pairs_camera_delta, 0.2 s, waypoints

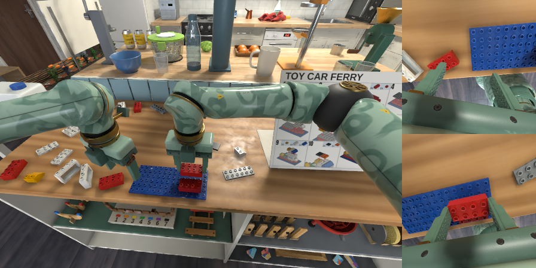R -26 96 456, 0 74 67, 99 7 -8, 62. L -211 97 430, 0 74 68, 92 27 -29, 77. Base. Head -11 42. Camera 437, 0 -74 -67

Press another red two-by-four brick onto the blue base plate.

R: position x=-1 y=+10 z=+11 rotation rx=+0.1 ry=-0.4 rz=-0.3 grip=-10 | L: position x=+0 y=+0 z=+0
